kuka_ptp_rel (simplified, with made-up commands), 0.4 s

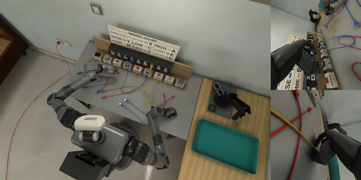R joints -6 40 -30 114 -23 -96 57, 434 -379 804, -18 -52 -84, 84 -52 14, 2, tips 17 31 108, 25 56 109, 6 44 75, -13 40 66. L joints 8 58 -6 133 69 -59 -40, 535 198 1006, 54 0 -84, -23 96 -15, 15, tips 18 -24 108, 26 -68 109, 6 -43 74, -13 -40 66. Torso joints 645. Base. Camera 95 -193 2108, 31 14 -94, 41 -91 0

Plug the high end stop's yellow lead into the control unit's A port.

R: PTP_REL {A1 0.07, A2 0.17, A3 0.54, A4 1.11, A5 0.29, A6 -0.82, A7 -0.83}
R: GRIP(0.4)
R: SET_thumb({thumb_x 3.0, thumb_y 14.1, thumb_z -7.6})
R: SET_index({index_x -0.3, index_y -10.6, index_z -8.6})
R: SET_middle({middle_x 0.0, middle_y -0.3, middle_z -2.8})
R: SET_ring({ring_x 0.2, ring_y 0.0, ring_z -3.1})
L: PTP_REL {A1 -0.09, A2 0.02, A3 0.10, A4 0.04, A5 0.05, A6 0.02, A7 -0.04}
L: GRIP(15.4)
